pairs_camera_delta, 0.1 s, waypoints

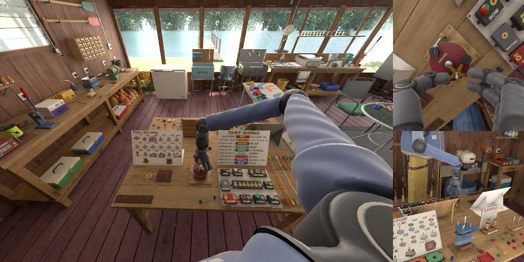R 35 256 936, 0 77 63, 61 50 -61, 34, tips 0 -29 159, 15 27 160, -15 27 160. Base. Camera 934, 0 -77 -63

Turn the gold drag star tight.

position x=-3 y=+4 z=+6 rotation rx=-0.2 ry=+0.1 rz=+0.1 grip=+1 thumb thumb_x=+0 thumb_y=+0 thumb_z=+0 index index_x=+0 index_y=+0 index_z=-1 middle middle_x=+0 middle_y=+0 middle_z=+0 | base forward=+0 left=+0 turn_left=+0.0
